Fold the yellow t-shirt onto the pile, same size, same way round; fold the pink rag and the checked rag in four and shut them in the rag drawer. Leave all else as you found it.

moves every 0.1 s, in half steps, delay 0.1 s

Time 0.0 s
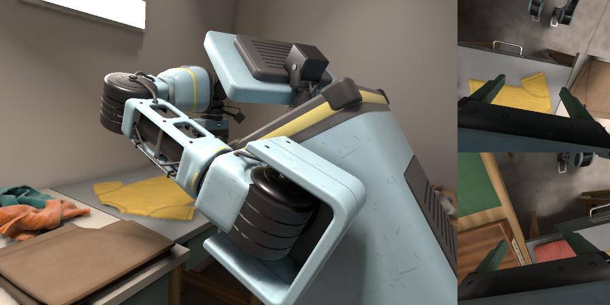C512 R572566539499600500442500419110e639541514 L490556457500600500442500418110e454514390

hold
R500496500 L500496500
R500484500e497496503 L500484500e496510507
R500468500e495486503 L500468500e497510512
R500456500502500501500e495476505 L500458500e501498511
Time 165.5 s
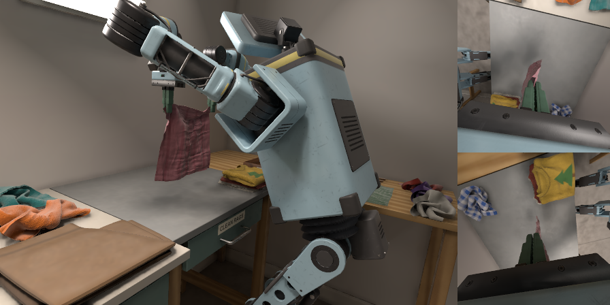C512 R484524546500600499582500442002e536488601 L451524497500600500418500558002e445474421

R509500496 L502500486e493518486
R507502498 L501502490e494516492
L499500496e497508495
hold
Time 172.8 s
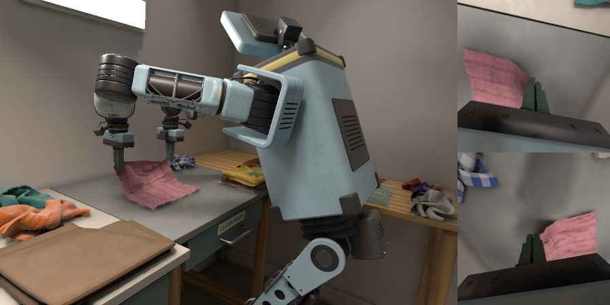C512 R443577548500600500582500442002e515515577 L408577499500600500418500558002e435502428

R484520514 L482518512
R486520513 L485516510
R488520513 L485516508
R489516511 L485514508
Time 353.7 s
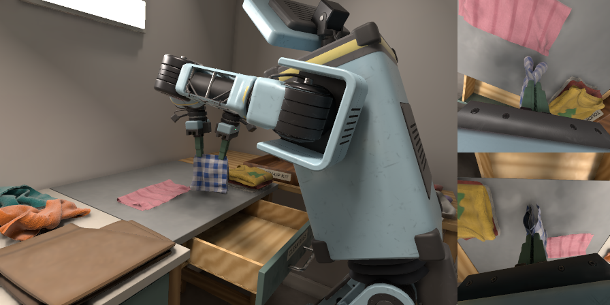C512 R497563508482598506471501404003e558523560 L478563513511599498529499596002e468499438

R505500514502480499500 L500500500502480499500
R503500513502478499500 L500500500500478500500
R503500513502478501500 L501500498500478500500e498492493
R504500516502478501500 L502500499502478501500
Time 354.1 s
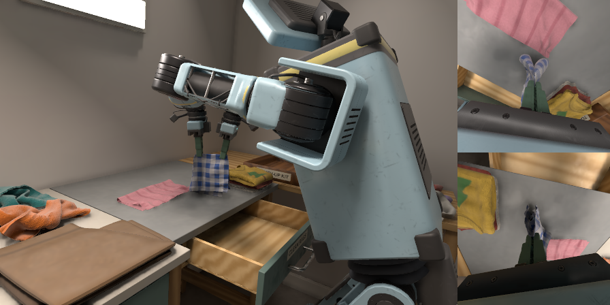C512 R498562511482598505486502401003e561523562 L478563513512599501514498599002e467498437

R504500516502478501500 L502500499504478499500
R503500513502476499500 L502500499502478499500
R502500515502476499500 L502500499502476501500
R502500515502476501500 L502500499502476501500
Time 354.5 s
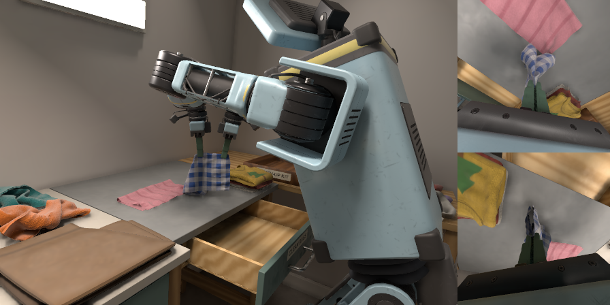C512 R499562514482598503504504400003e564523564 L479563513512599505497496600002e466497435

R502500515504476501500e514490510 L504500499504476501500e496486491
R502500515504476501500 L504500499504476501500
R502498515504476501500 L505498497504476501500
R502500515502474501500 L505500497502474501500
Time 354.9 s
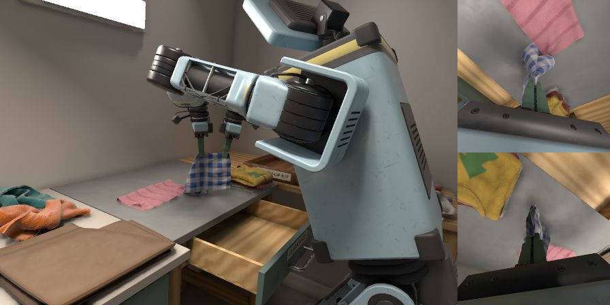C512 R499562517481598502521506403003e567521566 L479563513509599509479493597002e465495433

R502500517504472501500 L507500498504472501500
R502502517504470501500 L509502498504470501500
R500502516504468501500 L509500498504468501500e502482494
R499502518503468503500 L509502498503468503500e505478497
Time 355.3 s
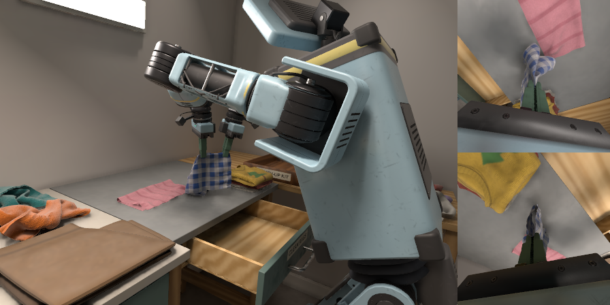C512 R499563521480598500542509410003e570521568 L481563512506599514458490590002e464493431

R499502518505468503500 L511502499505468503500e505478497
R499504518505466503500 L511504497505466503500
R497502518505468503500 L511502499505466503500
R496506515505470505500 L511504499503470503500
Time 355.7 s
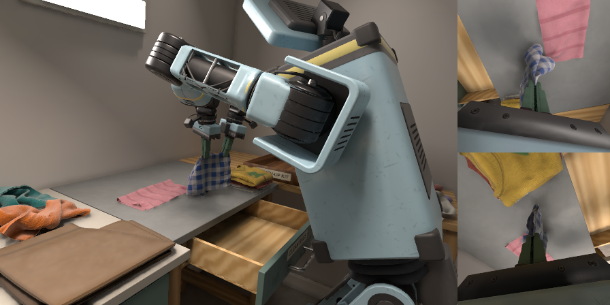C512 R499563525478597499562513423003e574521569 L483563512500598518438486577002e465488430

R496506515505472505500 L513504499503472505500
R498506514505474505500 L512504501505474505500
R499504510505476505500 L510506501505476505500
R500506508505480505500 L508506500505480505500
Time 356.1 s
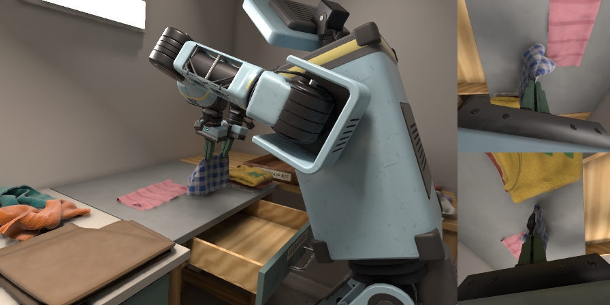C512 R498564528474597497576518438003e577522571 L486565512492598520424481562002e467485432

R498506508505486505500 L506506502504486507500e512486509
R501506504504492507500 L506508502504492507500
R504508499504496507500 L508508500504496507500
R510514494504498507500 L512512495506500508500
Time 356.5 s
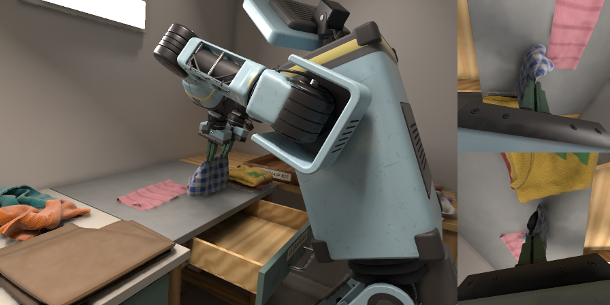C512 R498566529470595498581524446003e580522571 L487566512485596523420475554002e469483434

R517518490506500510500 L517516490506500508500e511488507
R524520486506500510500 L523520485506500508500e514486510
R527520484506500508500 L525522484506500508500
R525522484505500505500 L526522482504500507500
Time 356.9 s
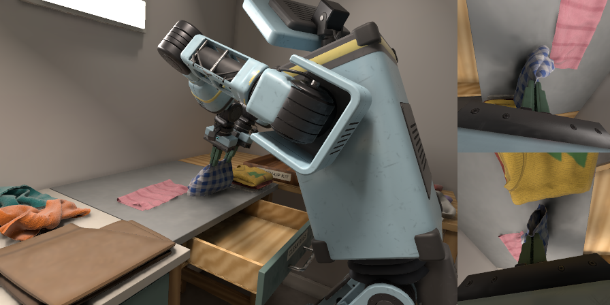C512 R502569527464593501579531448003e584525572 L491570510479594527421468553002e472481435

R523522483 L523520483
R521520485 L522518487
R520518487e508502502 L520518487
R520518487 L521518485
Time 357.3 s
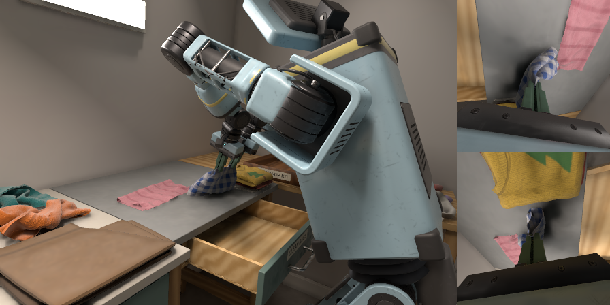C512 R507574523462593503578534448003e587528573 L496574506477593528422465552002e473481437

R520516487 L520518487
R520516487 L520518487
R518516486 L520518487
R518516486 L518516486
